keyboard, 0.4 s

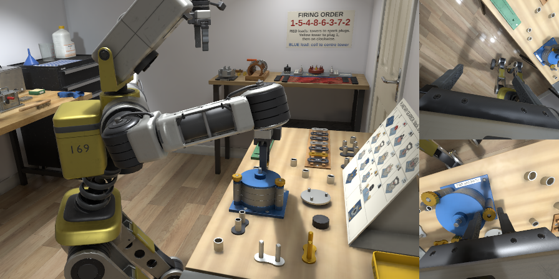R 151 443 992, 0 100 0, 30 0 95, 36. L -33 137 1342, 0 100 0, 24 0 -97, 110. Base. Camera 1366, -1 35 94, 100 3 0

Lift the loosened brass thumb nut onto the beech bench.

R> e50
